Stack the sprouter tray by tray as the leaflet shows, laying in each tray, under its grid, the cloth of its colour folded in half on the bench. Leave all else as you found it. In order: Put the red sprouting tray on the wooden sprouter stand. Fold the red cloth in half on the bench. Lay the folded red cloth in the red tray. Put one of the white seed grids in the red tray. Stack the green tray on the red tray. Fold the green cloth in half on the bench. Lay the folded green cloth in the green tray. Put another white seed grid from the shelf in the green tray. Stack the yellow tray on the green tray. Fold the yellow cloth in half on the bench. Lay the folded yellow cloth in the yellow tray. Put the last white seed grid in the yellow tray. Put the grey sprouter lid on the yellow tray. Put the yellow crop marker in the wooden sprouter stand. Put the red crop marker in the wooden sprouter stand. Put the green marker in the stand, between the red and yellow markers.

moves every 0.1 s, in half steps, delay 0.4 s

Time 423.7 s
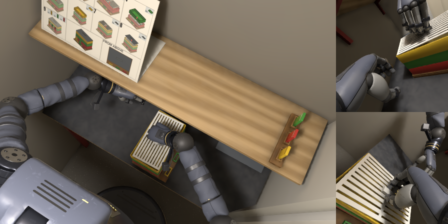C570 R497804334504599515410497544009t515533624i521557625m504557624r488553621l472554609e551757247 L473808376534594497406534508037t515479624i521427625m504427625r487427622l472425609e374743340

Rr501504500
Rr500504500l500504500
Rt502513496m501496498r500504500
Rr499505500l501504500
hold
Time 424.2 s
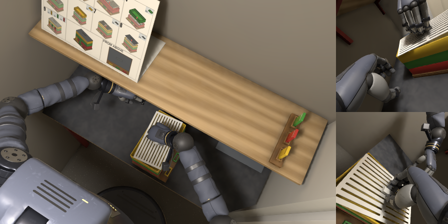C570 R497804334504599515410497544009t514533624i521557625m503558625r489557621l472558609e551757247 L473808376534594497406534508037t515479624i521427625m504427625r487427622l472425609e374743340

hold
hold
R499498498500502500500
R499498498500504500500
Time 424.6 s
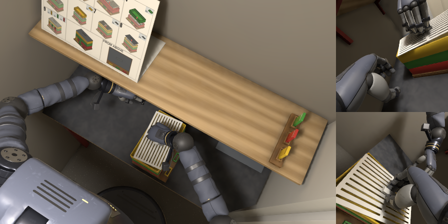C570 R497804334504599515410497544009t515533624i521557625m504558624r489561621l472562609e551757247 L473808376534594497406534508037t515479624i521427625m504427625r487427622l472425609e374743340

R500498500502506499500
R500498500502510499500
R499498498502512499500
R499498498502510499500
R500500500502506499500
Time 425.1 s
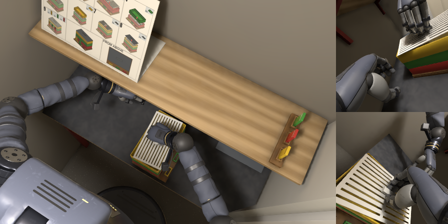C570 R497804333505599515411497545009t515533624i521557625m504558624r488563621l473562610e551757246 L473808376534594497406534508037t515479624i521427625m504427625r487427622l472425609e374743340

R500502500500504500500
R500502500
hold
R500500500
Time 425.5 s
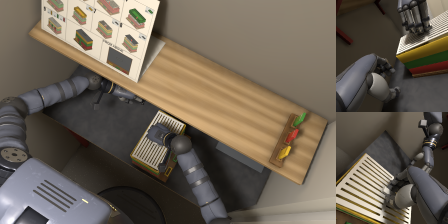C570 R496804333507598516414497552009t515533624i521557625m504558624r488563621l473562610e550758245 L473808376534594497406534508037t515479624i521427625m504427625r487427622l472425609e374743340

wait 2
R500504500
R500506500
R500508500
R500508500
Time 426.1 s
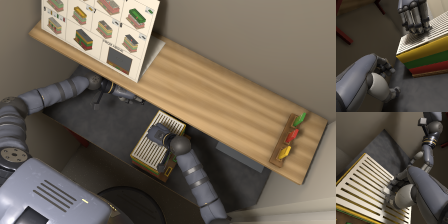C570 R496804333507598516415497553009t515533624i521557625m504558624r488563621l473562610e550758244 L473808376534594497406534508037t515479624i521427625m504427625r487427622l472425609e374743340

R499508498
R499508498
R500510500501500497500
R500510500
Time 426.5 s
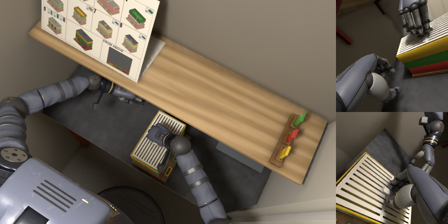C570 R497806334507598516415497553009t515533624i521557625m504558624r488563621l473562610e549758244 L473808376534594497406534508037t515479624i521427625m504427625r487427622l472425609e374743340

R500508500500500500500
R500508500
R499508498
R499508498
